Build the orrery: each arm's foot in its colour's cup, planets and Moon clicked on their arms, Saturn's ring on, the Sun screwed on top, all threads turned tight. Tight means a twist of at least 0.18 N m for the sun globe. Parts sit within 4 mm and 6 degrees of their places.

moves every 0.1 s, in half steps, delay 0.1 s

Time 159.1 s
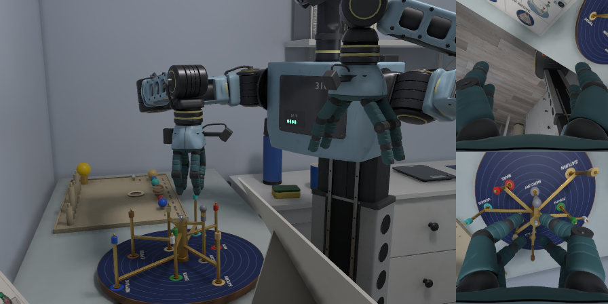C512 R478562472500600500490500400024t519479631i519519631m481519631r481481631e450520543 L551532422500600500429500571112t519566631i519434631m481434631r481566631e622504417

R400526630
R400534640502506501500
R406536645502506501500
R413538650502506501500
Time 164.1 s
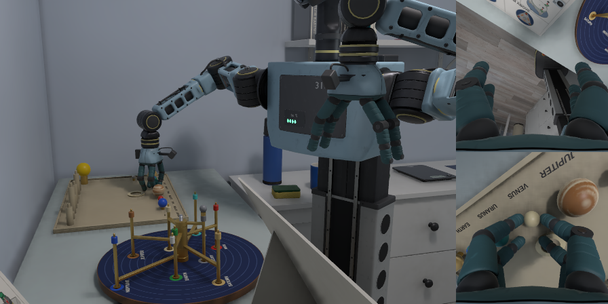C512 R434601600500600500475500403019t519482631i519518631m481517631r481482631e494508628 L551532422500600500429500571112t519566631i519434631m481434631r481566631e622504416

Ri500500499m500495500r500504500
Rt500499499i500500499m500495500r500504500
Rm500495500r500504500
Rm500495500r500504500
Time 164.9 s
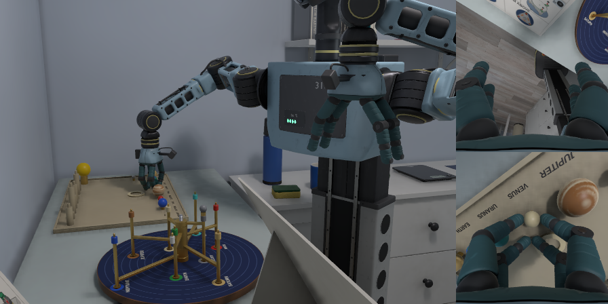C512 R434601600500600500475500403020t519482631i519518631m481506631r481491631e494508628 L551532422500600500429500570112t519566631i519434631m481434631r481566631e622504417

Rt500503499i500494498m500494497r500505497
Rt500508498i500488496m500488494r500510495
Rt500511496i500483493m500483490r500515491
Rt500509497i500487495m500486492r500513493
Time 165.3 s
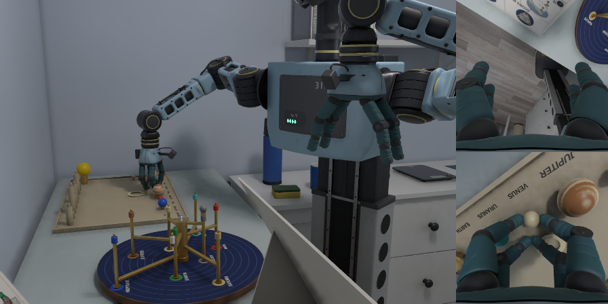C512 R434601600500600500475500403017t519483630i519516630m481505631r481493631e494508628 L551532422500600500429500571112t519566631i519434631m481434631r481566631e622504416

R502492501i500487495m500486493
R502478501
R501452496500498500500i500486495m500486493r500513493e516500505
R501422486500494500500t500509497r500514493
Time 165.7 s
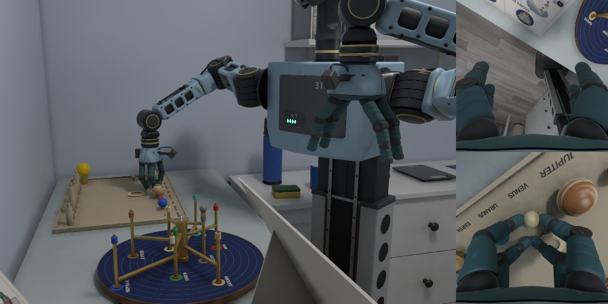C512 R434600600500600500475500403016t519484630i519515630m481504631r481493630e495508628 L551532422500600500429500570112t519566631i519434631m481434631r481566631e622504416

R500408460500480500500m500485492
R497416420500460500500i500485494r500515493
R499434382500438500500
R499454352500422500500
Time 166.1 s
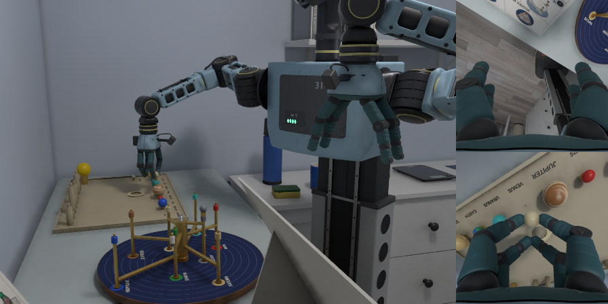C512 R433587595500600500484500401016t519484630i519515630m481504631r481493630e497507629 L551532422500600500429500570112t519566631i519434631m481434631r481566631e622504416

R504468335500412500500
R511474328498408499500
R520476327498406499500
R527474330497406500500
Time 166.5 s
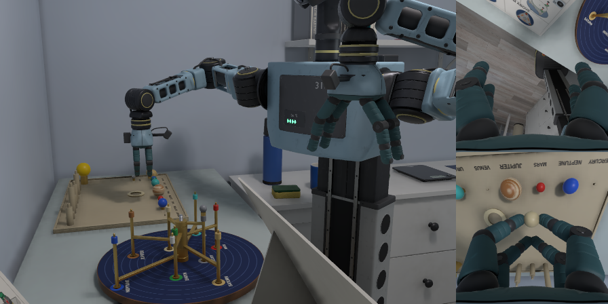C512 R433581570500600501529501404016t519484630i519515630m481504631r481493630e484509624 L550532422500600500429500571112t519566631i519434631m481434631r481566631e622504417

R534474331497406500500
R542474331497406500500
R549474332497406500500
R556474335497406500500
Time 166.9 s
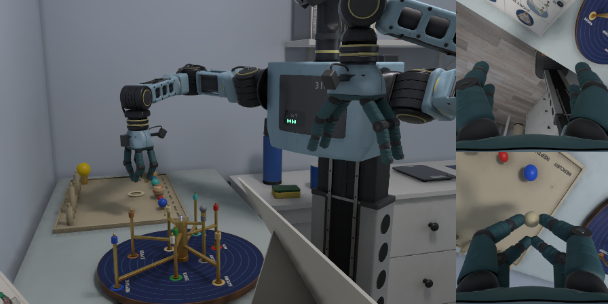C512 R437577542500600501574500432016t519484630i519515630m481504631r481493630e467515612 L551532422500600500429500571112t519566631i519434631m481434631r481566631e622504417

R563474340497406500500e420528367
R570474343498406499500
R576474345500406500500
R584474348500406500500
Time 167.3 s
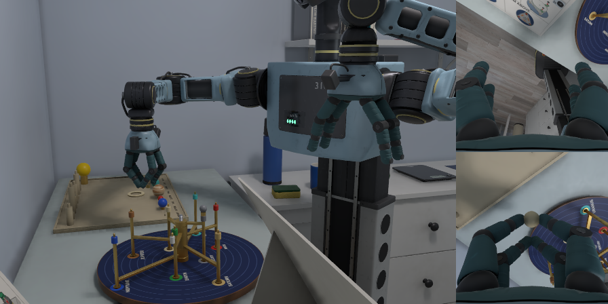C512 R446573515500600500598500479016t519484630i519515630m481504631r481493630e453521591 L551532422500600500429500571112t519566631i519434631m481434631r481566631e622504417

R588476356497410500500
R587478368497416500500
R577480390497430500500
R562486417497446500500
